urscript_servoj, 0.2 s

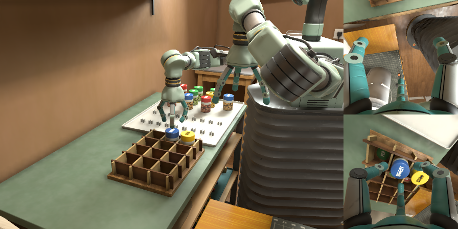R joints 83 8 -79 83 -141 122 60, 516 19 136, 0 0 -100, -88 48 -1, 64, tips 0 -40 147, 34 20 146, -35 20 147. L joints 110 57 -69 133 -108 139 -60, 303 258 327, 0 0 -100, 0 -100 0, 142, tips 0 82 147, 71 -41 147, -71 -41 147. Torso joints 350. Base. Camera 444 1089 594, 7 -93 -37, -100 -7 0
servoj([1.4516, 0.1405, -1.3830, 1.4474, -2.4568, 2.1348, 1.0450]) # right
rq_move(141) # right
set_thumb([0.000, -0.040, 0.147]) # right
set_index([0.034, 0.020, 0.146]) # right
set_middle([-0.035, 0.020, 0.147]) # right
servoj([1.9221, 0.9991, -1.2042, 2.3147, -1.8906, 2.4326, -1.0486]) # left
rq_move(0) # left
set_thumb([0.000, 0.082, 0.147]) # left
set_index([0.071, -0.041, 0.147]) # left
set_middle([-0.071, -0.041, 0.147]) # left
set_torso([0.350])
set_base([0.000, 0.000, 0.0000])

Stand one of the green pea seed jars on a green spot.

servoj([1.4785, 0.3156, -1.3714, 1.6224, -2.4139, 2.1695, 1.0307]) # right
set_thumb([0.000, -0.040, 0.146]) # right
servoj([1.9221, 0.9959, -1.2038, 2.3144, -1.8905, 2.4328, -1.0458]) # left
set_base([0.000, 0.000, -0.0003])
